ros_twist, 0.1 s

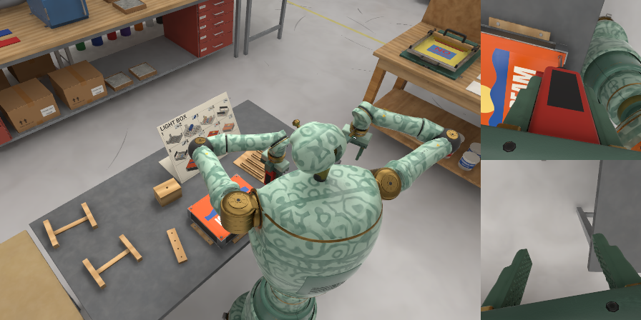R 321 -312 310, -1 1 -100, 72 69 0, 66. L 335 8 220, 0 0 -100, -86 -51 0, 42. Base. Camera -502 430 1305, 65 -22 -73, -26 -96 5

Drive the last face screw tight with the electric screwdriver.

right_twist: {linear: {x: 0.000, y: 0.000, z: 0.000}, angular: {x: 0.00, y: 0.00, z: 0.00}}
right_gripper: {position: 0.066}
left_twist: {linear: {x: 0.000, y: 0.000, z: 0.000}, angular: {x: 0.00, y: 0.00, z: 0.00}}
left_gripper: {position: 0.032}
cmd_vel: {linear: {x: 0.000, y: 0.000}, angular: {z: 0.00}}
